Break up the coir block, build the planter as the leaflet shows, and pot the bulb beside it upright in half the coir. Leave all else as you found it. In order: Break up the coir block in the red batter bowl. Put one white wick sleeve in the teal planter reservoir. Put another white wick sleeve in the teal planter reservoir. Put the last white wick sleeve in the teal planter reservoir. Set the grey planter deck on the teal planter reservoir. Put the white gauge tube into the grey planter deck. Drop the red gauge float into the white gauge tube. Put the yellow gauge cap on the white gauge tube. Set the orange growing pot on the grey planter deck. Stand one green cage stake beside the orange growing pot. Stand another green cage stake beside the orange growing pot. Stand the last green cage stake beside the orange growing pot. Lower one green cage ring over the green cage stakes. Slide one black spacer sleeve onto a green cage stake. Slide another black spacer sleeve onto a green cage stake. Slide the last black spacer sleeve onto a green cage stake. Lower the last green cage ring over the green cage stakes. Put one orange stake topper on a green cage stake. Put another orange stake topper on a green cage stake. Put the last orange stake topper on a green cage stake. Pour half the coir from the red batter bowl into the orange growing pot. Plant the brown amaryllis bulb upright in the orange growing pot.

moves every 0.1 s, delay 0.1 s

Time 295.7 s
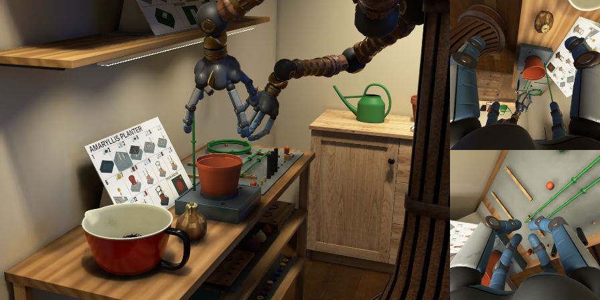C517 R522655807453588499579542456028t500476679i523500679m500524679r477500678e635594873 L498597652508592539418528450195t500610679i610500679m500390679r390500679e576483586

R517514541487520485500e515507500
R517516541487520485500
R517518540487521485500
R517520540487521485500
R516523539487520485500
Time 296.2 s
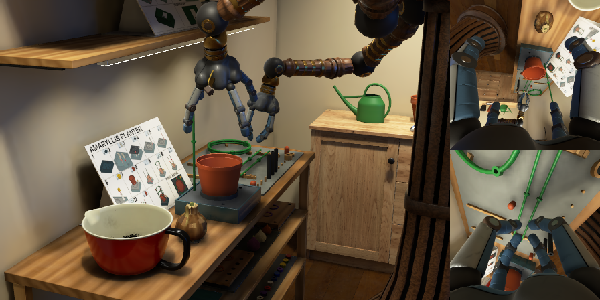C517 R532665829477597489561505421028t500476679i523500679m500524679r477500678e645598874 L498597652508592539418528450195t500610679i610500679m500390679r390500679e576483585

R514526532489517487500
R510529523493512491500
R506524513497507495500
R503511505499503498500
hold
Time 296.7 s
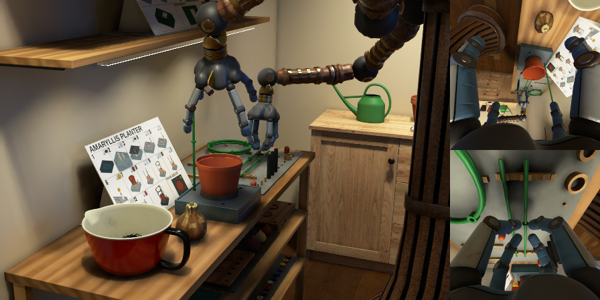C517 R537678842491597477539482410028t500476679i523500679m500524679r477500678e647602871 L498597652508592539418528450195t500610679i610500679m500390679r390500679e576483585

hold
hold
hold
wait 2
R500500500
hold
